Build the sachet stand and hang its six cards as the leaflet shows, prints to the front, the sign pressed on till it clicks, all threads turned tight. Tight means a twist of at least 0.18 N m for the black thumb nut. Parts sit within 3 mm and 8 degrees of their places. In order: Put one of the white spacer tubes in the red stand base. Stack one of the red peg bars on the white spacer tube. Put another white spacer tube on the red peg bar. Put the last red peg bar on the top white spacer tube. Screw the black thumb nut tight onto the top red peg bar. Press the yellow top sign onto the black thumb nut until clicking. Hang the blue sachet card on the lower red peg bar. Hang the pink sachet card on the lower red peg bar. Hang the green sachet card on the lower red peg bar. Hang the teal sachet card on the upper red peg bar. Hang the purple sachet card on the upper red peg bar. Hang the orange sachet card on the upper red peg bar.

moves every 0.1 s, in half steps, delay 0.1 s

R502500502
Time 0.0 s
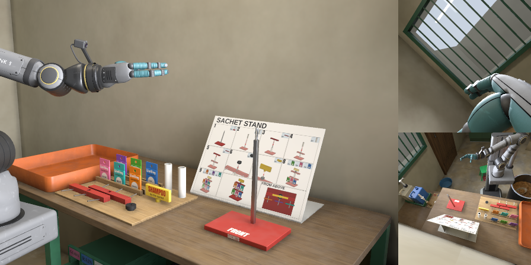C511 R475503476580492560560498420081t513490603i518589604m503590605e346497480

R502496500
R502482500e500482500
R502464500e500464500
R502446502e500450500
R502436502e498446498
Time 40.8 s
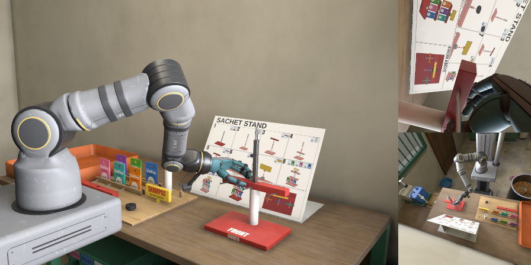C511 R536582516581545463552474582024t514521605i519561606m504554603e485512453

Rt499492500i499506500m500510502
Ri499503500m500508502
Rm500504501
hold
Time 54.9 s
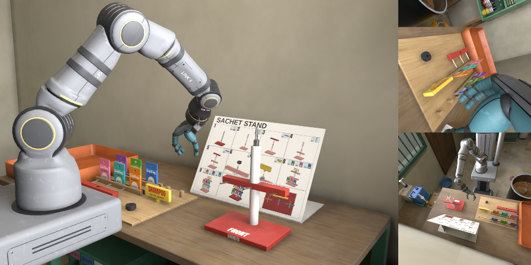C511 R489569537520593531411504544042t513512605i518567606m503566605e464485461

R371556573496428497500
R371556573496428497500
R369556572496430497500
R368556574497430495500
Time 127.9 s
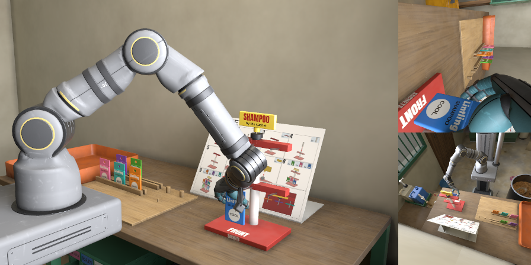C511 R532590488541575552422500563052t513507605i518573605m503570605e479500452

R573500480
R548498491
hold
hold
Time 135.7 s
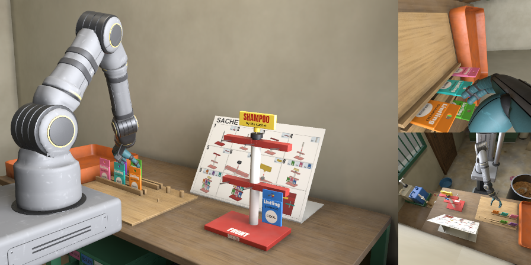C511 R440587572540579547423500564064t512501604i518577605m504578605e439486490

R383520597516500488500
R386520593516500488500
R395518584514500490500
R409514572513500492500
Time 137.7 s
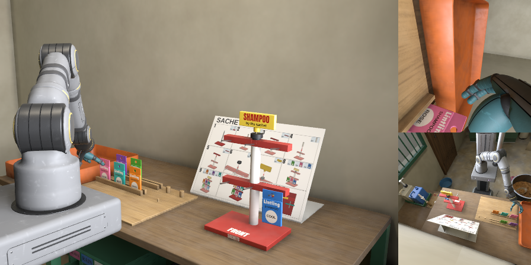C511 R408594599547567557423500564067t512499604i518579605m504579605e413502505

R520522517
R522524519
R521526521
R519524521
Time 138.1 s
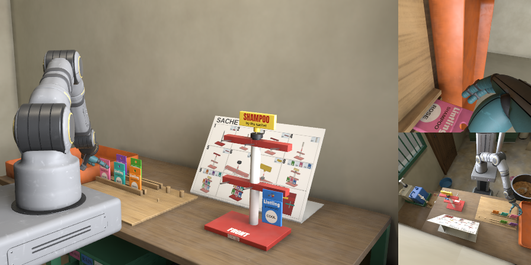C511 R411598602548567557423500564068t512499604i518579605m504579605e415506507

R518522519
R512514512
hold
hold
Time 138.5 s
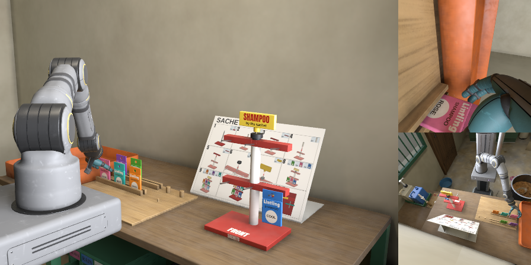C511 R414601605548567557423500564068t512499604i518579605m504579605e417510509

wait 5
R500498500
hold
hold
hold
Rt500504500i500498500m500497500
R502500500t500506500i500496500m500495500
Rt500506500i500496500m500495500
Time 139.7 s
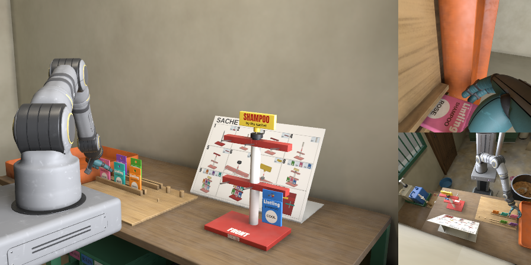C511 R413601605548567557423500564063t512502604i518577605m504577605e417510509

Rt500506500i500496500m500495500
Rt500506500i500495500m500495500
Rt500506500m500495500
Rt500502500i500499500m500499500
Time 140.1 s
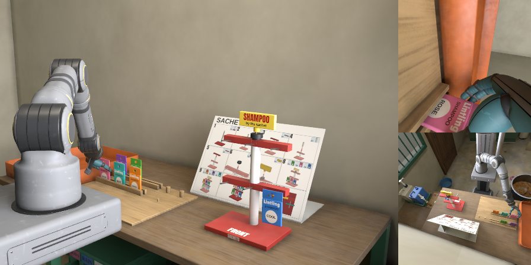C511 R413601605548567557423500564054t512506604i518573605m504572605e417510509

Rt500507500i499497500
Rt501510500i499495500m500499500
hold
R502490498i500494500m500496499
R502472498
R499456496t500509500
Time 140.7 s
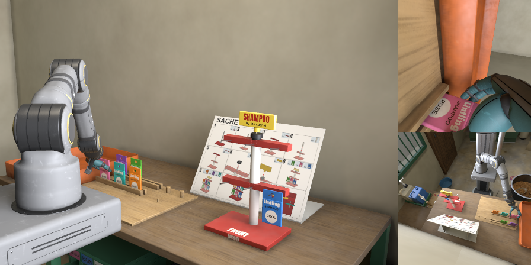C511 R413601605548567557423500564053t513507604i518574605m503572605e417509509

R493448489
R489450478
R487458464
R503470448
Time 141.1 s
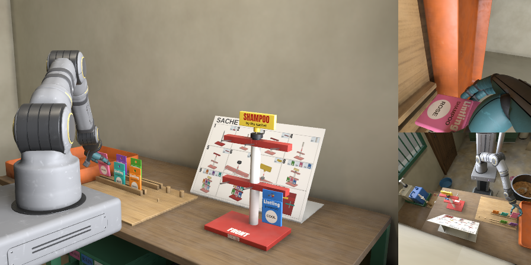C511 R412593603547567557423500564052t512508605i518574605m503571605e416502505

R532482432
R565492414498500502500
R589496399
R602498389
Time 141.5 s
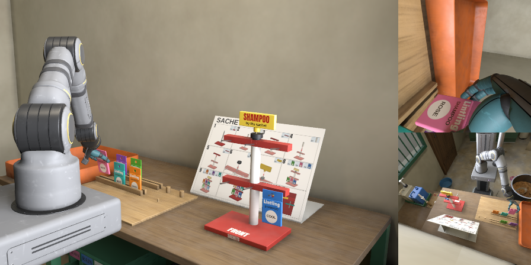C511 R418590591547567557423500564052t512508605i518574605m503571605e421493500

R609498384498500502500
R611500382i499493500m500499500
R613500385497500504500
R613500385495500503500
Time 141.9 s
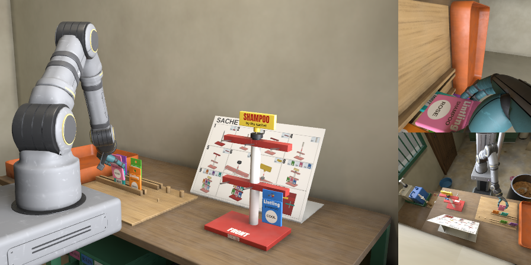C511 R436590572547568557423500563052t512508605i518574605m503571605e432486492

R615500385
R615498385496500501500
R615498385497500504500
R613500385497500504500
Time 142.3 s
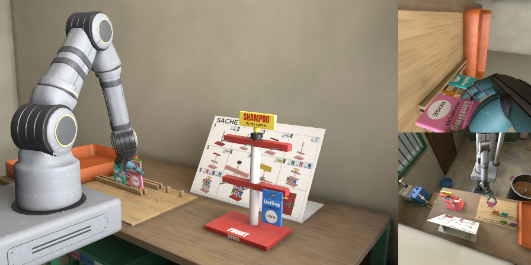C511 R455589553546570555423500563052t512508605i518574605m503571605e441482484

R613500387495500503500
R615500387
R615500387496500501500
R617500387
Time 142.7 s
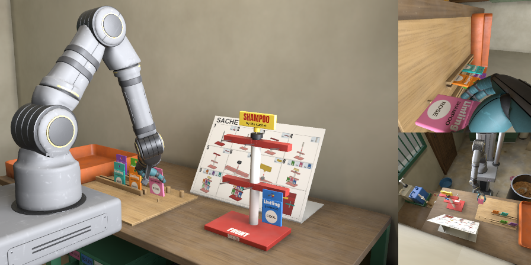C511 R474589534544571554423500563052t512508605i518574605m503571605e450482478

R617500389497498504500
R618500391495498503500
R622500396
R627500405496500501500
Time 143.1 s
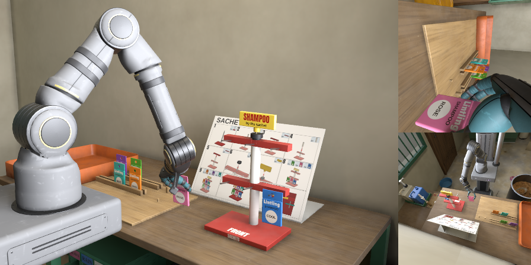C511 R494589515543573554422500562052t512508605i518574605m503571605e459486474

R633500414496500501500
R629500427495500503500
R621498442
R599498457
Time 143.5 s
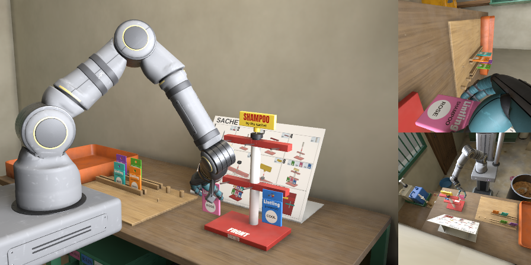C511 R516590501541575552422500562052t512508605i518574605m503571605e470494471

R575498472
R549500485
R525500493
R510500497498500500500
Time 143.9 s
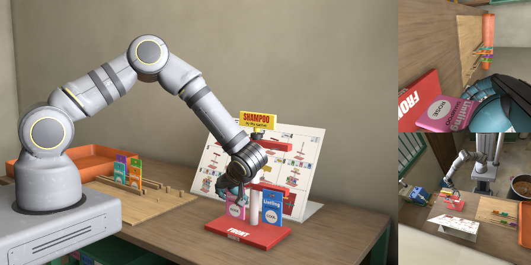C511 R529589496541575552422500562052t512508605i518574605m503571605e475500469

hold
hold
hold
hold
hold
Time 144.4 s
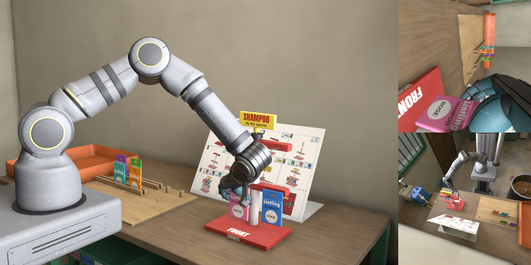C511 R529590496541576551422500562052t512508605i518574605m503571605e475500469

R500500502
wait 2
R503498505498502502500
R507498505495504503500
R511498508494504503500
R513500508494504503500
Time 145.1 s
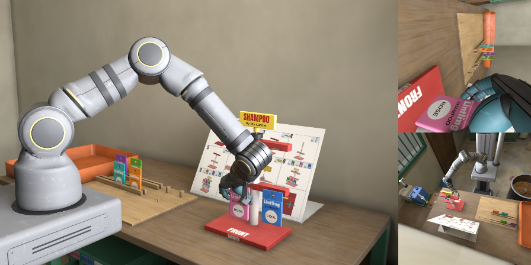C511 R530589497541577549423500563052t512508605i518574605m503571605e475500470

R513500510494504503500
R512500512
R514500516
R516502518
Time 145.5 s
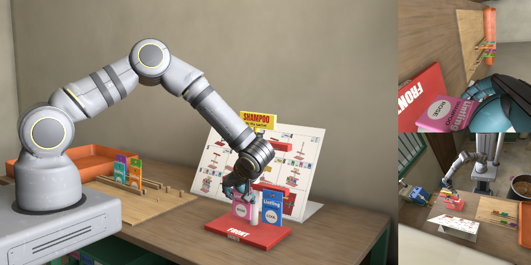C511 R532590499540579546424501565052t512508605i518574605m503571605e475501471

R517504521
R517504523
R517504523
R515504522
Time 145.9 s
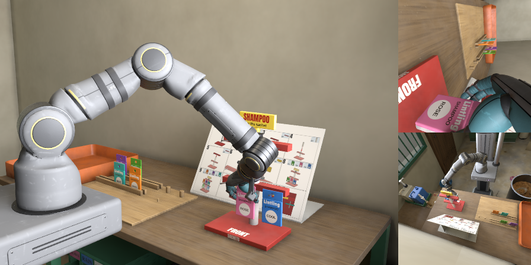C511 R535590503540579546424501565052t512508605i518574605m503571605e476504472

R512504516
R509504511
hold
R502502502
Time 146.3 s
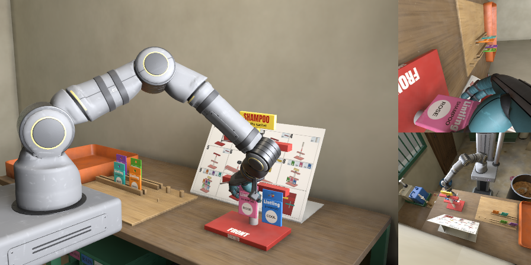C511 R537591505540579546424501565052t512508605i518574605m503571605e477505473

hold
hold
Rt500504500i500497500m501500500
Rt499500500i500499500m500499500
R500500500t500499500i500501500m500501500
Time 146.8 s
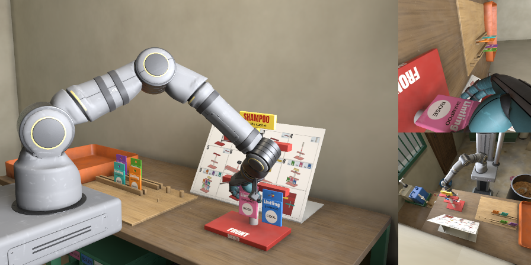C511 R537591505540579546424501565053t512507605i518574605m503571605e477505473

Rt500498500i500502500m500502500
Rt500498500i500503500m500503500
Rt500497500i500503500m500504500
Rt500496500m500505500
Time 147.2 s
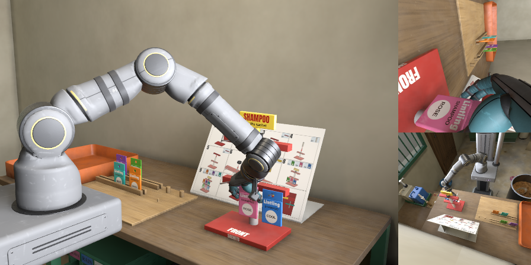C511 R537591505540579546424501565058t512505605i518577605m503574605e477505473

Rt501497500i500501500
hold
Ri500499500
Rt500499500
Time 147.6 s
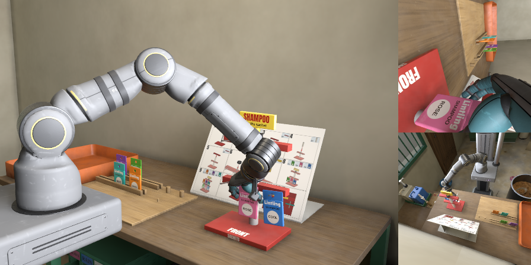C511 R537591505540579546424501565063t513502605i518578605m503577605e477505473

R498500502
hold
hold
hold
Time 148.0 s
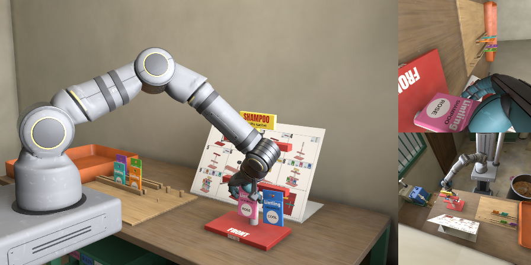C511 R537592505540579546424501565064t513501605i518577605m503578605e477505473

hold
R491484495
R480468487
R468452481
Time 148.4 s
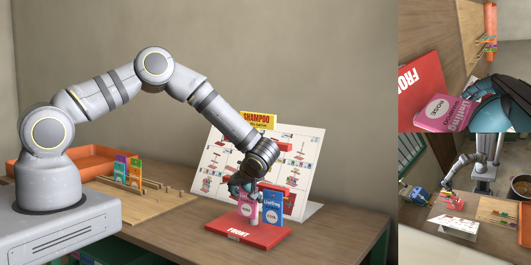C511 R535589504541579546424501565064t513501605i518577605m503578605e476503472

R460444484
R445440502
R429438528502500498500
R409440556505500497500
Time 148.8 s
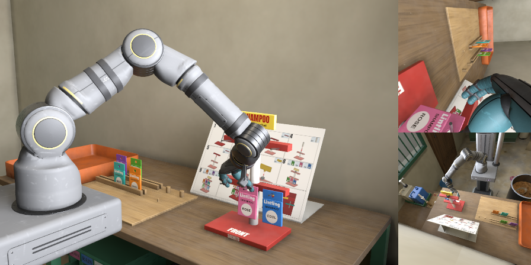C511 R527580504541579546424502565064t513501605i518577605m503578605e468492472

R398448579505498497500
R392466596505498497500
R392484606505498497500
R395498612506498497500
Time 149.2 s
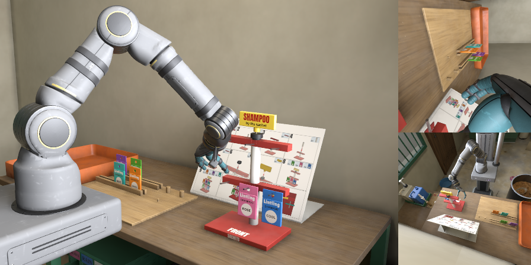C511 R509573519543576548424502565064t513501605i518577605m503578605e454482472

R397504615
R397508617504500499500
R397510617505500497500
R395512616505500497500e461500531
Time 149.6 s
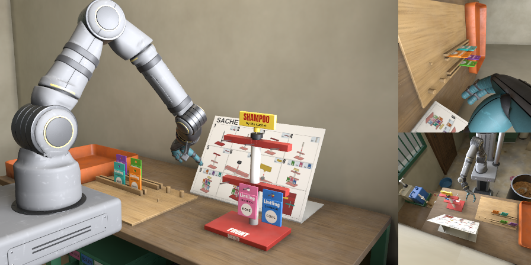C511 R492574538544574551424501565064t513501605i518577605m503578605e446479475

R397514615505498497500
R397514615505498497500
R397516615506500497500
R397520613
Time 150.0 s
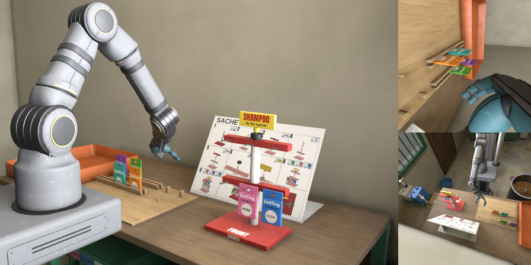C511 R474576558546572553423501564064t513501605i518577605m503578605e441480481

R397524613504500499500
R399532613504498499500
R401538613505498497500
R402546609505498497500
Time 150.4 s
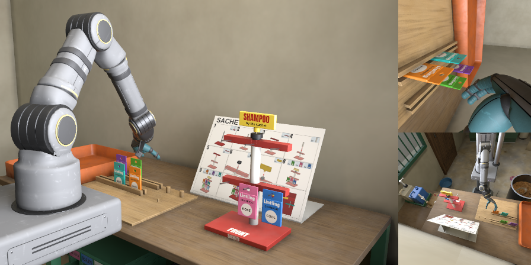C511 R457582577546570555423501564064t513501605i518577605m503578605e436486491

R406548606505500497500
R414548595504500499500
R428544581504500499500
R447536561
